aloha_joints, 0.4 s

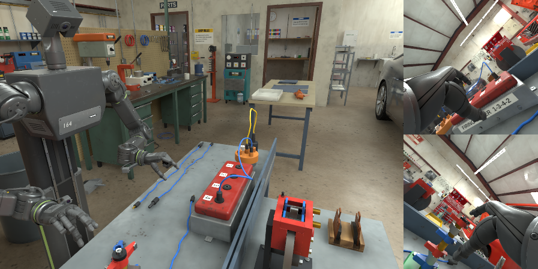R joints -23 72 -23 128 -60 -55 116, 445 -324 216, 78 -7 -62, 62 -6 79, 81, tips 13 -11 103, 20 85 106, 5 90 105, -8 34 56, -18 32 50. L joints 8 29 -62 122 -60 -77 79, 440 91 172, 71 12 -69, -69 -10 -72, 44, tips 13 1 104, 13 -75 106, 5 -37 62, -9 -34 56, -18 -33 50. Torso joints 825. Base. Camera 898 -661 647, -37 86 -35, 92 39 -2
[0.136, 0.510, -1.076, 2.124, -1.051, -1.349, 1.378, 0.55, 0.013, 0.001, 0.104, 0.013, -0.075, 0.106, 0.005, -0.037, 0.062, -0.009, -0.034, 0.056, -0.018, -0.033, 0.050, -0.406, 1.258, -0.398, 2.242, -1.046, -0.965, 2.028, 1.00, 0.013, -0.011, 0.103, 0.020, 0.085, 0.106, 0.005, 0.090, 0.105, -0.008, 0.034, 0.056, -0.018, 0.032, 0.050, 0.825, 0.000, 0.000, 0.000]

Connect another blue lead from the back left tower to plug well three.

[0.092, 0.325, -0.829, 2.010, -0.793, -1.395, 0.992, 0.31, 0.013, -0.016, 0.104, 0.013, -0.061, 0.104, 0.005, -0.036, 0.062, -0.009, -0.034, 0.056, -0.017, -0.033, 0.050, -0.405, 1.259, -0.398, 2.243, -1.044, -0.965, 2.028, 1.00, 0.013, -0.011, 0.103, 0.020, 0.089, 0.104, 0.006, 0.089, 0.105, -0.008, 0.034, 0.055, -0.018, 0.032, 0.050, 0.825, 0.000, 0.000, 0.000]
